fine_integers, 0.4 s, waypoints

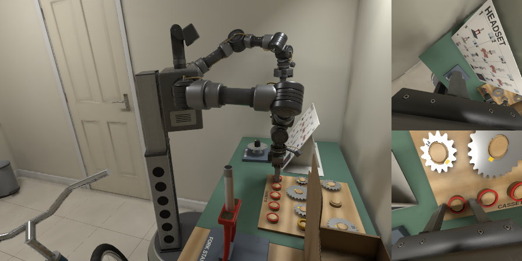R 461 -251 797, 0 0 -100, -42 -91 0, 58. L 631 140 1124, 0 0 -100, 30 -95 0, 0. Base. Camera 79 -1183 1390, 2 94 -33, 100 -5 -8
46096,-25063,79708,30660,-6744,-6,5818,63092,13973,112383,31020,4765,52,0,0,0,0

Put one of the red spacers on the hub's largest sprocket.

46074,-25057,79718,30680,-6618,-20,3118,63022,13913,112352,31028,4765,102,0,-2,0,13
